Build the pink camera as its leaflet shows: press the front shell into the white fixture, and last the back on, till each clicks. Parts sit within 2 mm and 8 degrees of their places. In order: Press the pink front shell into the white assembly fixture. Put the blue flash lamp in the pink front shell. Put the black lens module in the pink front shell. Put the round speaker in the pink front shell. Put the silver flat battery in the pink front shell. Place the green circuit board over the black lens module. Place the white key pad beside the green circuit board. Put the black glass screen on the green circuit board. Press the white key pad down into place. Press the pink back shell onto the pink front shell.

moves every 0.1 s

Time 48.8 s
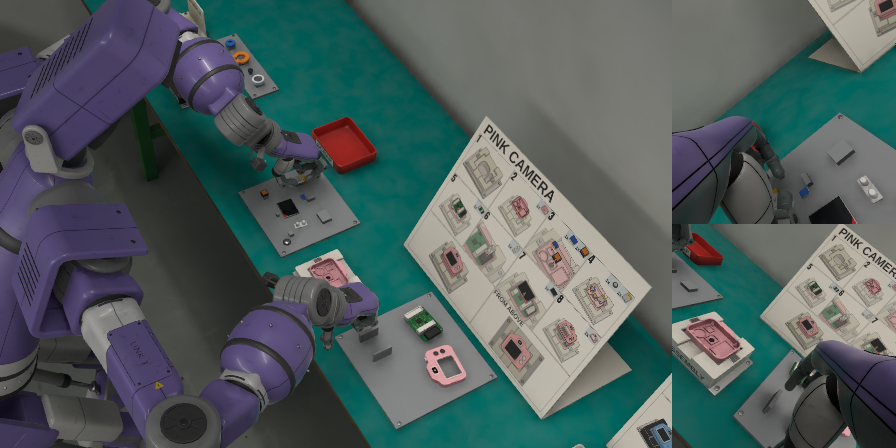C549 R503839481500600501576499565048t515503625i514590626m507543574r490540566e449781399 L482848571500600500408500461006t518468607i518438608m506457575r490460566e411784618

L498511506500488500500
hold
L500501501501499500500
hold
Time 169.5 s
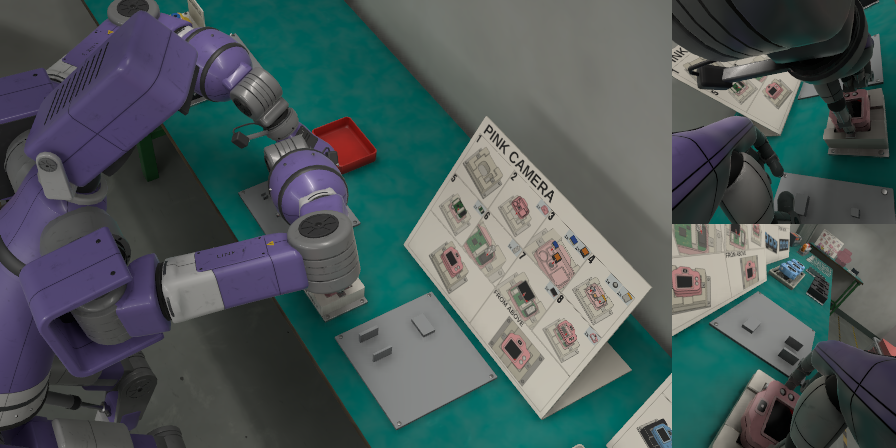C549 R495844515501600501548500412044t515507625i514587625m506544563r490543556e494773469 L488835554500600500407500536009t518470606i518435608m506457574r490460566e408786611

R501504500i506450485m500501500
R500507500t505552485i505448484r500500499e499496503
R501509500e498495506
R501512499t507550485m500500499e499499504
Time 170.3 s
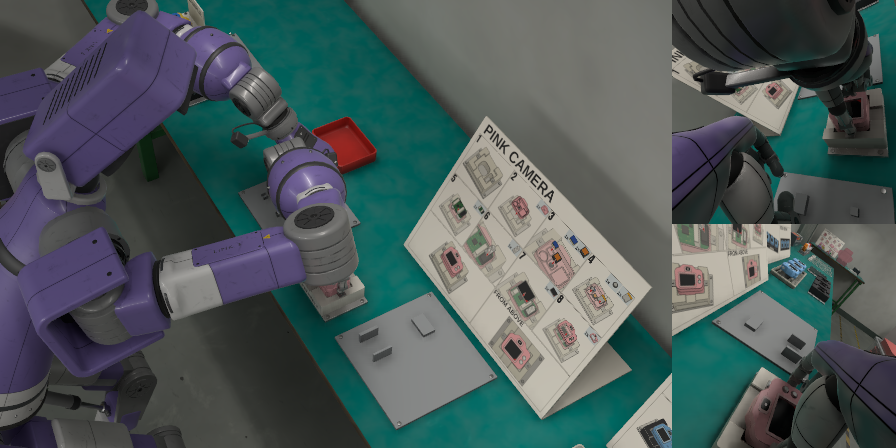C549 R495845516502600501548500412043t512509624i514589624m506545563r490543556e493770471 L487834554500600500407500536009t518470606i518435608m506457574r490460566e408785611

R500508498t505532495i504465496
R500503498t504531495i503467496e499496503
R500502498t505537493i504463494e498495503
Rt505547488i504454489
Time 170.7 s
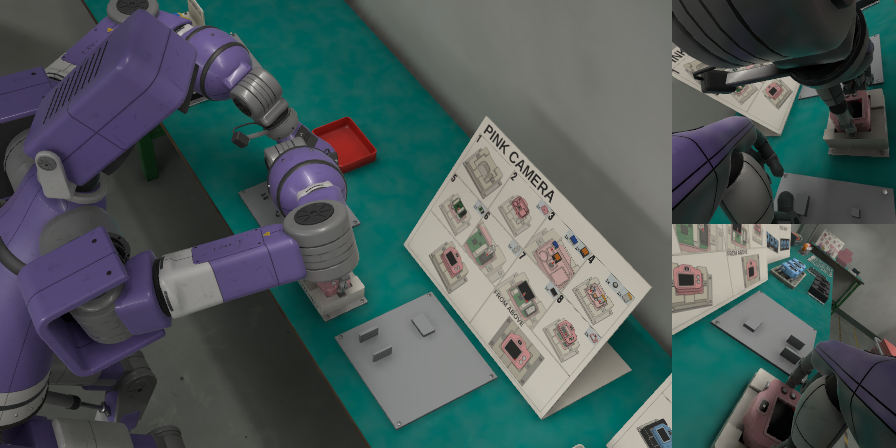C549 R496845516501600501548500412044t513507624i515587625m506545562r490543556e493768471 L488834554500600500407500536009t518470606i518435608m506457574r490460566e408784611

Rt506551486i505450486
R500503499t506552485i506449485
Rt506548487i506453488
Rt504541491i502459491
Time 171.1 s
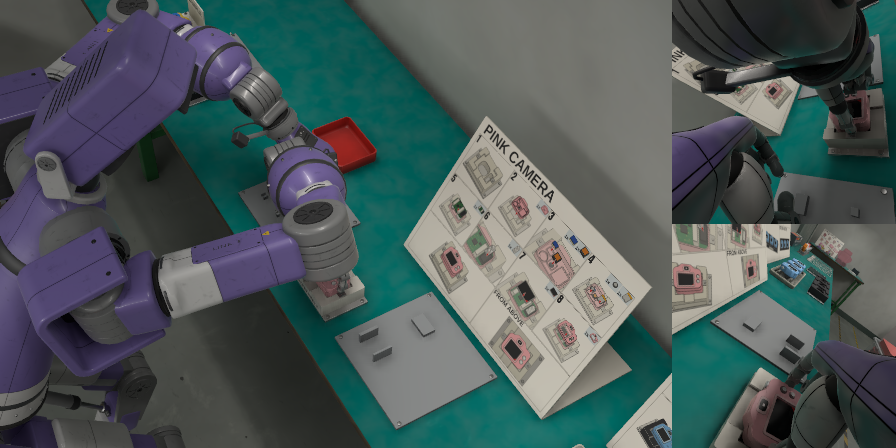C549 R495845516502600501548500412043t513508624i515588625m506545562r490543556e493768471 L487834554500600500407500536009t518470606i518435608m506457574r490460566e408785611

Rt503536493i503463494
R499501498t505533495i506467496
R499500499t504531496i504469497
R500499499t503529496i502471497e499496501
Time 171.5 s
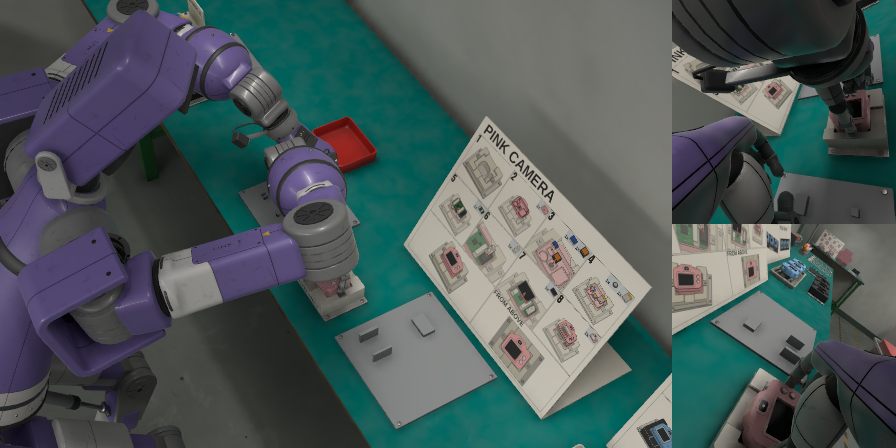C549 R495845516501600501548500412044t514507624i516587625m506545562r490543556e493768471 L488834554500600500407500536009t518470606i518435608m506457574r490460566e408785611

Rt502528497i501472497e498492502
R500499500t502528497i501474497
Rt503527497i502475497
hold
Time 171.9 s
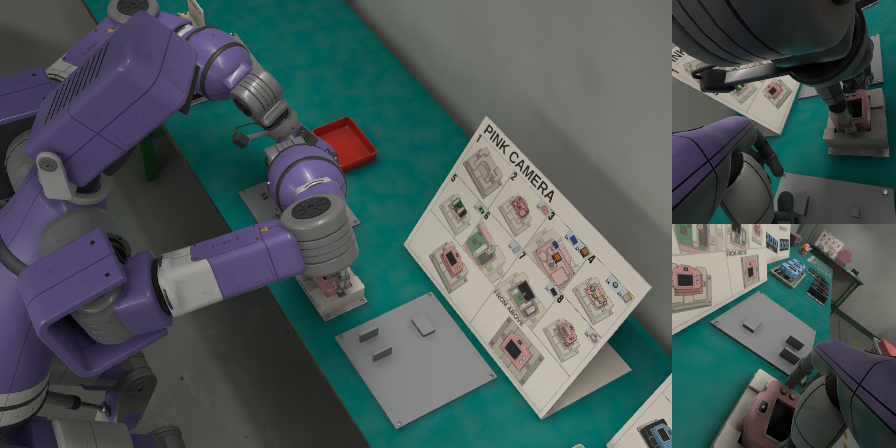C549 R496845515501600501548500412045t513506624i515587625m506545562r490543556e492766472 L488835554500600500407500536009t518470606i518435608m506457574r490460566e408785611

hold
R500499500500500500500t501513500i500488500
R500500500t499500500i499500500
Rt500499500i500501500
R500500500t500499500i500502500
Rt500499500i500502500
R500499500t500498500i500502500
R500494500t501493500i500506500m500499504r500499504
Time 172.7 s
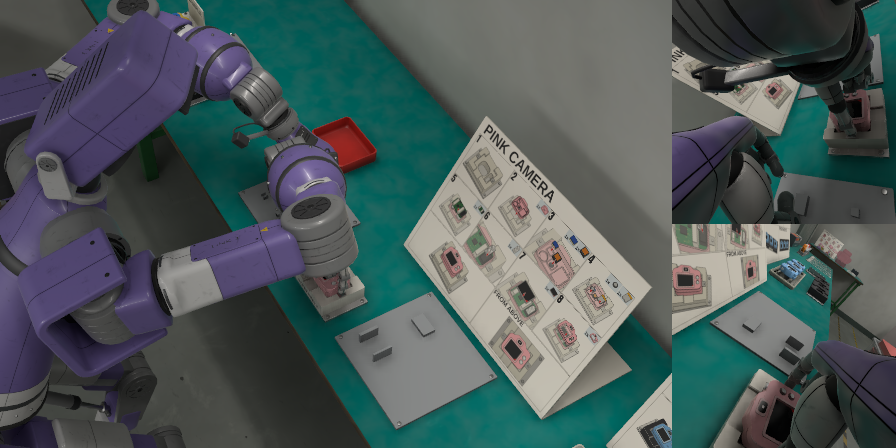C549 R495844515501600500548500412050t513503624i515591625m506545563r490543556e492766472 L488835554500600500407500536009t518470606i518435608m506457574r490460566e408785611

R501489500500499500500t501494500m500498507r500498506
R503490497500493500500t501497500m500499508r500497507
R505494494500486500500t501500500m500500507r500499505
R507497493500482500500m500500505r500500504
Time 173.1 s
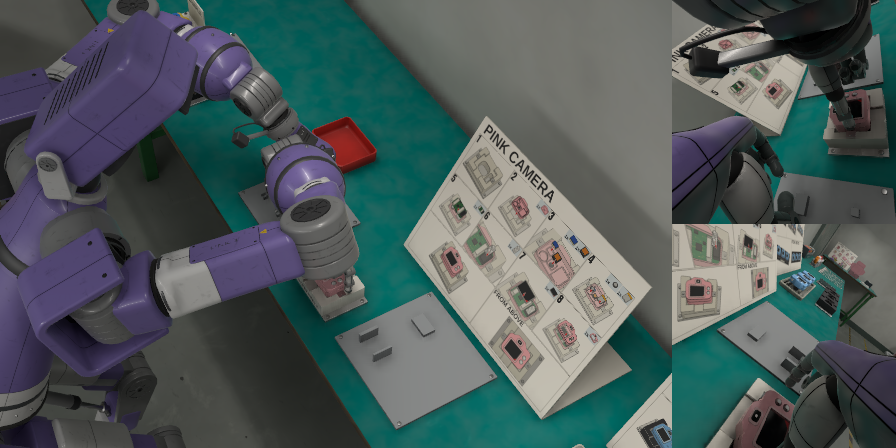C549 R497841514501600501559500420056t515498624i515595625m506544572r490540564e492764468 L488835554500600500407500536009t518470606i518435608m506457574r490460566e408785611

R507498493500481500500
R507499493500481500500r500500502
R507499493500481500500
R507499492500481500500e500494480
